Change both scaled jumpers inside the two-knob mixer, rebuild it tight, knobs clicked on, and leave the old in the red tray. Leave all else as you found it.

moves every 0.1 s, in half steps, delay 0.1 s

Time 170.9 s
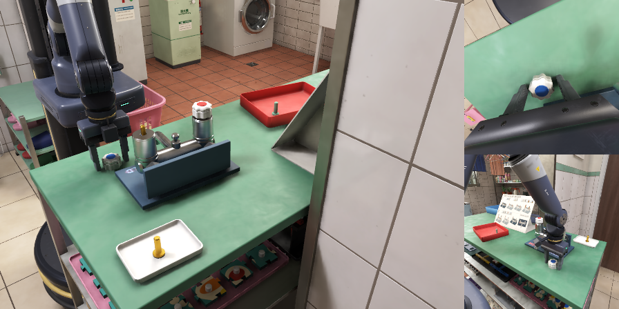C532 R427636454501600500581499558062e406507495

R498498501500500500460
R498498501500500500460
R498500501500500500460
R500500500500500500460
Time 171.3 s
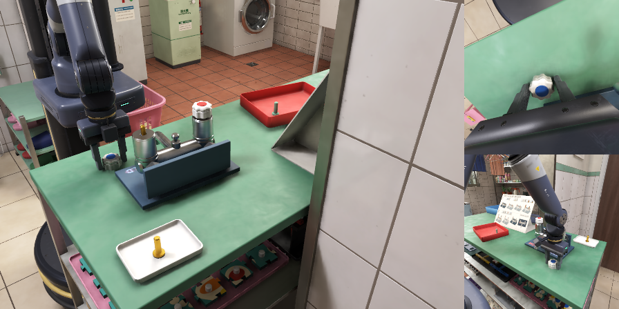C532 R427636454500600500581499558047e405507496

R500496500500500500490
R500480500498500501490
R502458499498500501490
R512430492500500500500
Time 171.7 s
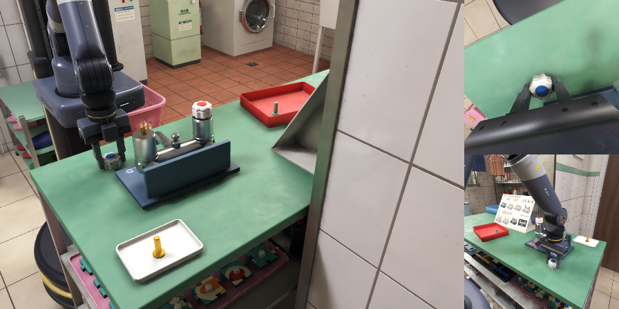C532 R427635454500600500581500558045e405506497

R526412482
R536406473
R543408467
R550410463
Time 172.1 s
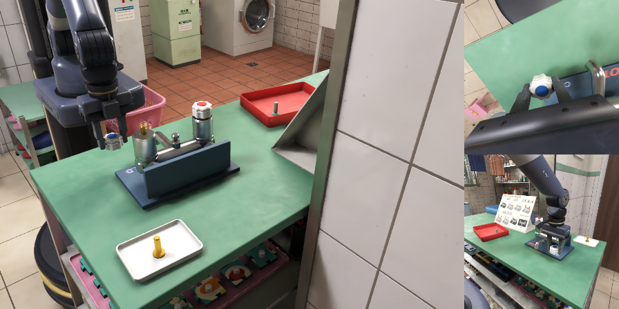C532 R432617451500600500581500558045e402500505

R554412462
R555420460
R557424457
R553440460
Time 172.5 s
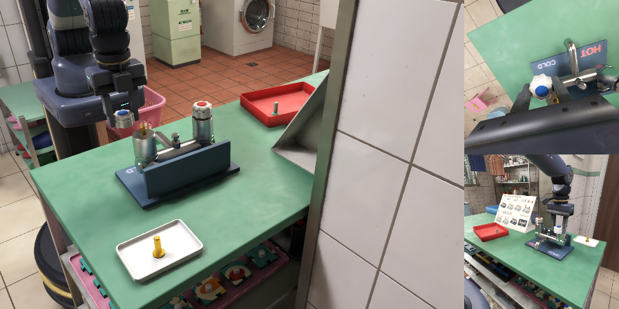C532 R443598442500600500581500558045e404500506

R545462467
R530484479
R516502489
R505506496
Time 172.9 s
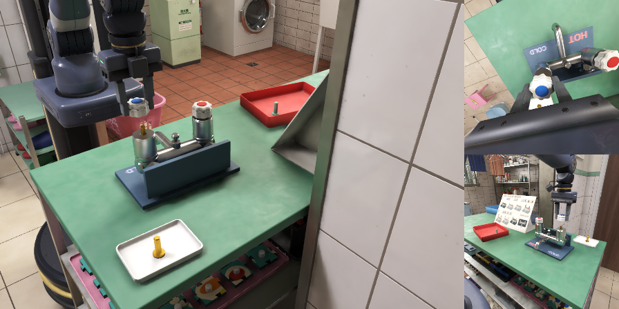C532 R453589435500600500582500558045e409504502

R500504500
hold
R498500501
hold
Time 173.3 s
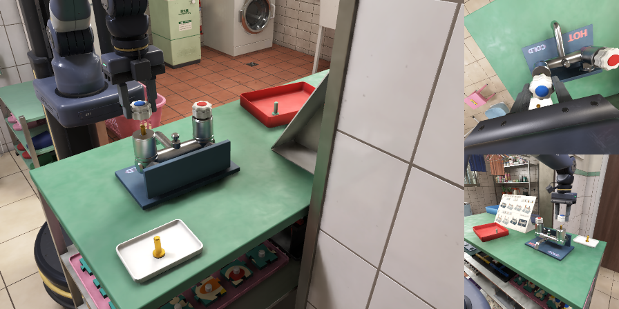C532 R454591434500600500582500558045e410505501

hold
R498512501
R496526501
R497530503
R497528503
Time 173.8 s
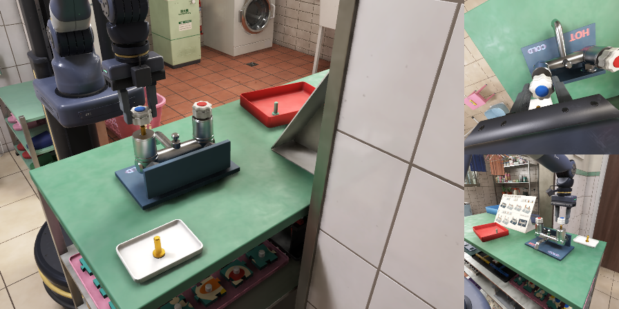C532 R454594434500600500582500558045e410505501

R499526502
R498524501
R498524501
R498518501
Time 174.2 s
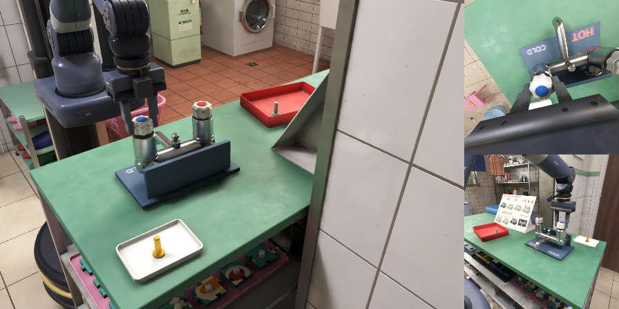C532 R454601435500600500582500558045e411507499

R498520501
R498526501
R496526501
R496524501
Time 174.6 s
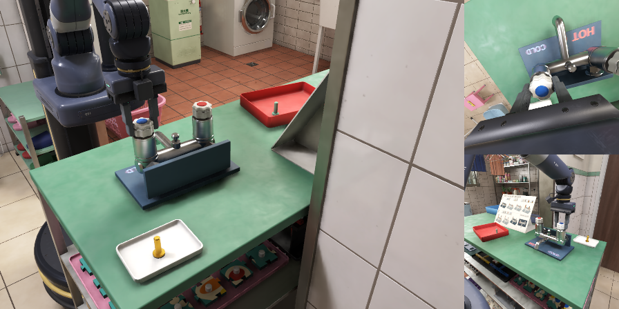C532 R454601435501600499582500558045e411507499

R496518501
R496508501
R496500501
R496492501
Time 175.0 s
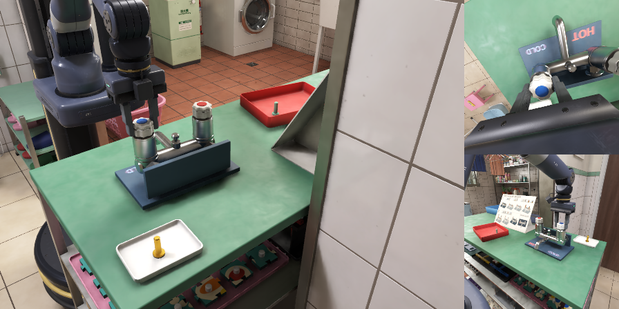C532 R454601435501600499582500558045e411507499

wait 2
R496492501502498499517
hold
R496492501500500500500
hold
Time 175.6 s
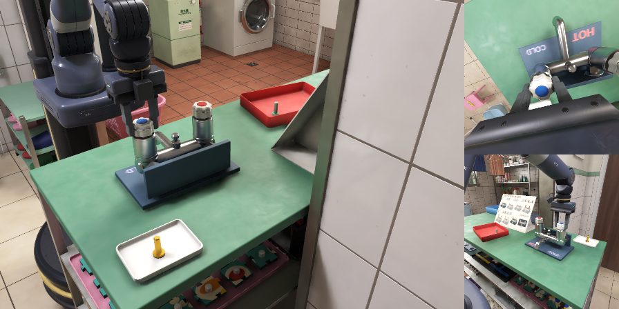C532 R454601435500600500581500558045e411507499

hold
hold
R498494501
hold
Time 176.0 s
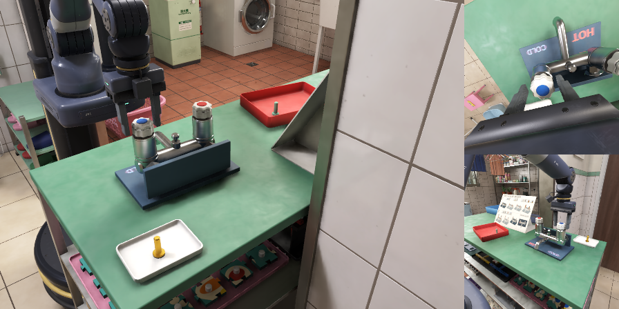C532 R454600435500600500581500558062e411506499

R500496500
R498482501
R499464502
R504454505
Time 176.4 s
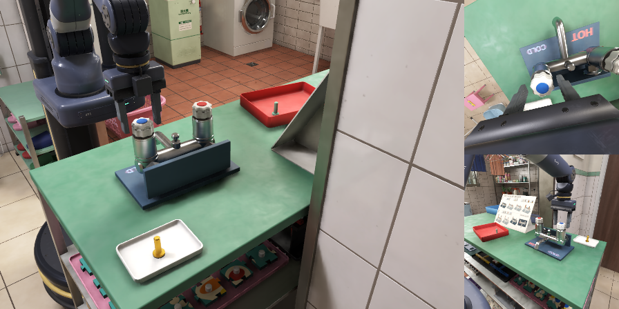C532 R454597434500600500581500558062e411506499

R513454511
R534460526
R555466543
R573474553
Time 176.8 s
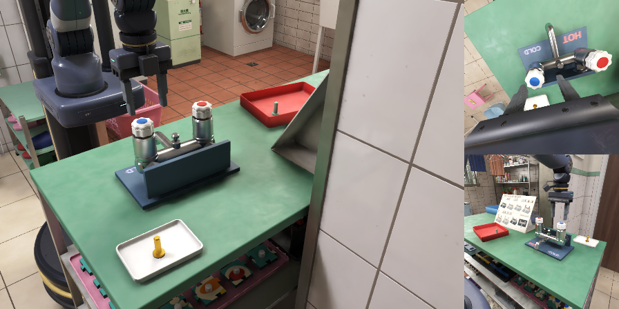C532 R459588438500600500581500558062e411504503

R576484558
R578496557
R573504554
R558514544502500499500
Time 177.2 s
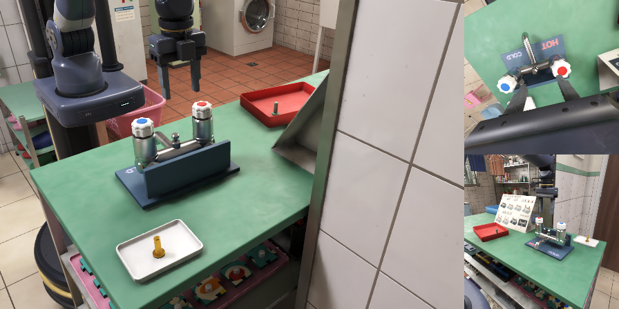C532 R476586450500600499581500558062e417504508

R540520532
R521520517
R508514506
R501508502
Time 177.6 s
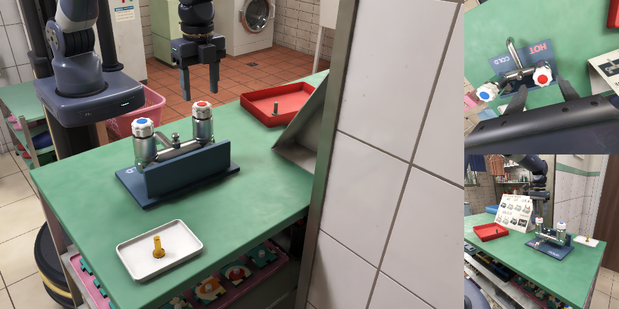C532 R484590456500600500581500558062e422507509

R499506502
hold
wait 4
R496498499
hold
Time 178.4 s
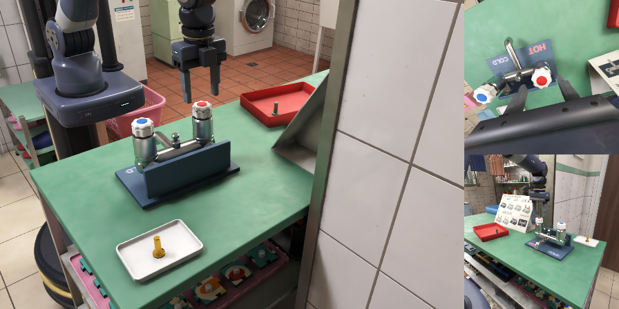C532 R485591456500600500581500558062e423507509

hold
hold
R498518499
R498536499
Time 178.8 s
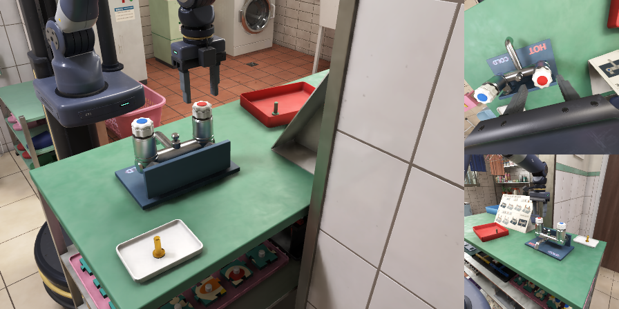C532 R484591456500600500581500558062e423507509

R498542501
R498534501
R498522501
R498510501
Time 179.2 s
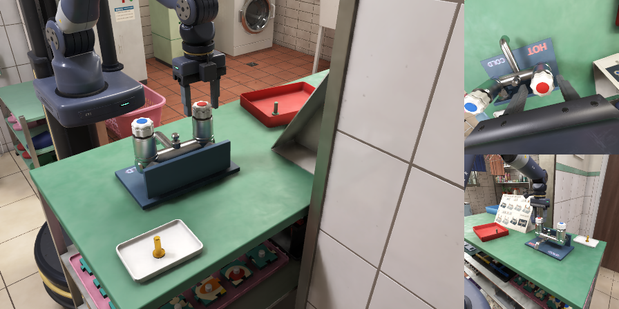C532 R484600456500600500581500558062e425509507

R498504501
hold
hold
hold
R498498501500500500460
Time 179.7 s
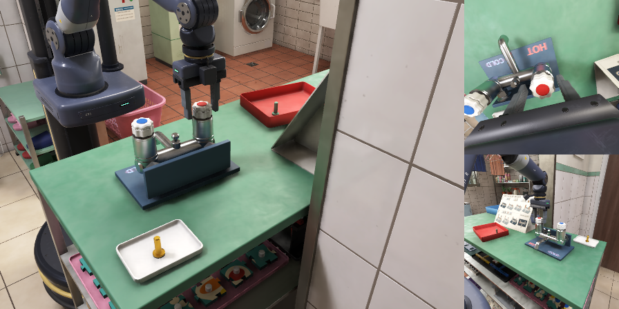C532 R484601456500600500581500558062e425509507

R498498501500500500460
R498498501500500500460
R496498501500500500460
R494498500500500500490
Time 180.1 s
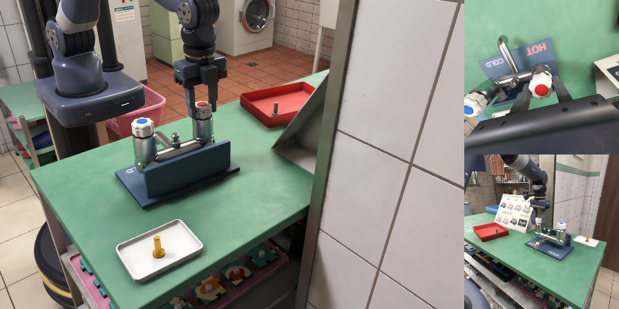C532 R485601456500600500581500558045e425510507

R494498500500500500490
R494488500500500500490
R494468500
R497454503
R503464512
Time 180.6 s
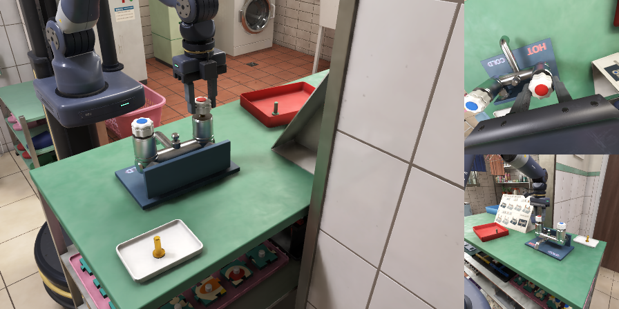C532 R485597456501600500581499558045e424509507

R517484531
R530510556
R536536571
R539556572
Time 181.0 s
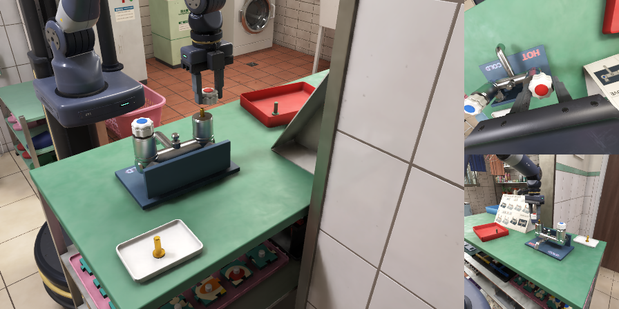C532 R489596464500600500581500558045e425507511

R538570570500500500500
R534578563
R528586555
R522594544
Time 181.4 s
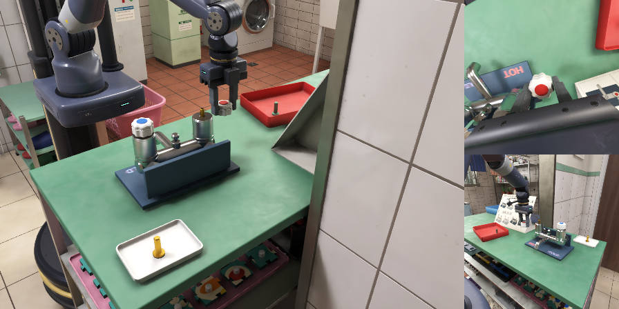C532 R498612479500600500581500558045e433511515

R515590531
R507580519
R502562508
R499542502
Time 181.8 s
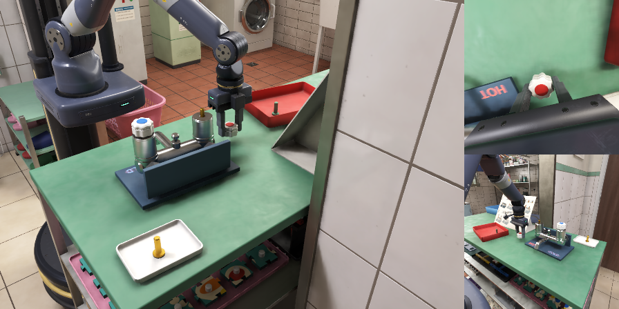C532 R501633485500600500581500558045e443520514

R498524501
R498512501
hold
hold
